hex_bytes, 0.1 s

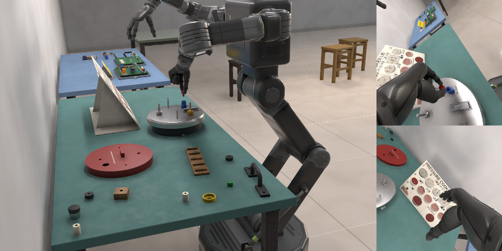R -219 251 1935, 0 100 0, -81 0 -59, 96, tips 15 -12 123, 21 106 124, 4 106 125, -13 107 122, -28 104 102. L -44 462 1735, 0 100 0, 45 0 -89, 4, tips 15 -33 124, 16 -58 126, 6 -45 63, -10 -43 56, -22 -42 51. Base. Camera 609, -2 34 94, 100 5 0

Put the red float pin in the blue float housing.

8008008008008008000008008008008008008008008008008008008008008008008007FB832800800800FEE800800800800800800800800800800800800800800800800800800
